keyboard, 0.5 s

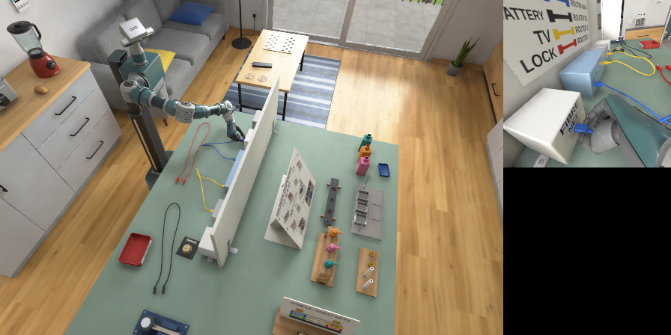R -65 1393 1267, 66 73 -19, -28 0 -96, 5, tips 15 33 125, 15 62 126, 7 44 74, -10 40 66, -21 39 60. Base. Camera 2289, -1 80 60, 100 1 0

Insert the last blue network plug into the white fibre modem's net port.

> d6 x5 thumb 3 31 -15 index 7 -31 -17 middle 0 0 -3 ring 0 0 -3 little 0 0 -2
